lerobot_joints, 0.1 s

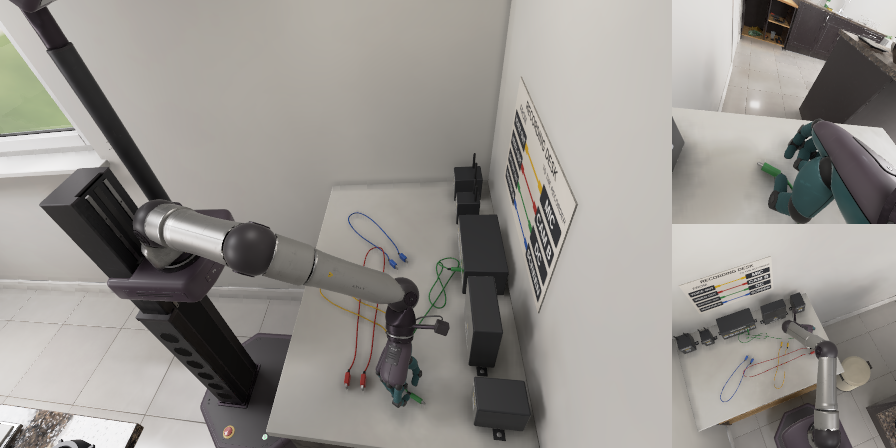R joints 24 79 33 62 -84 71 158, 652 -204 26, 26 -13 -96, -44 -90 0, 12, tips 17 28 106, 17 66 108, 6 43 74, -10 40 66, -21 39 60. Torso joints 807. Base. Camera 693 -554 911, -24 70 -68, 97 16 -18
{"j1.pos": 23.8, "j2.pos": 79.5, "j3.pos": 32.8, "j4.pos": 62.1, "j5.pos": -84.0, "j6.pos": 71.0, "j7.pos": 157.6, "grip.pos": 12, "thumb_x.pos": 17.4, "thumb_y.pos": 27.7, "thumb_z.pos": 106.4, "index_x.pos": 17.3, "index_y.pos": 66.1, "index_z.pos": 108.2, "middle_x.pos": 6.4, "middle_y.pos": 43.3, "middle_z.pos": 74.3, "ring_x.pos": -9.8, "ring_y.pos": 40.3, "ring_z.pos": 65.8, "little_x.pos": -21.4, "little_y.pos": 39.1, "little_z.pos": 59.7, "t1.pos": 807.3, "forward.pos": 0.0, "left.pos": 0.0, "turn_left.pos": 0.0}

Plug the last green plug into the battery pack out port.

{"j1.pos": 22.2, "j2.pos": 83.4, "j3.pos": 32.3, "j4.pos": 55.9, "j5.pos": -82.7, "j6.pos": 71.9, "j7.pos": 157.2, "grip.pos": 13, "thumb_x.pos": 17.4, "thumb_y.pos": 27.7, "thumb_z.pos": 106.4, "index_x.pos": 17.2, "index_y.pos": 66.1, "index_z.pos": 108.2, "middle_x.pos": 6.3, "middle_y.pos": 43.7, "middle_z.pos": 74.2, "ring_x.pos": -9.8, "ring_y.pos": 40.4, "ring_z.pos": 65.4, "little_x.pos": -21.2, "little_y.pos": 39.1, "little_z.pos": 59.7, "t1.pos": 807.3, "forward.pos": 0.0, "left.pos": 0.2, "turn_left.pos": 0.0}
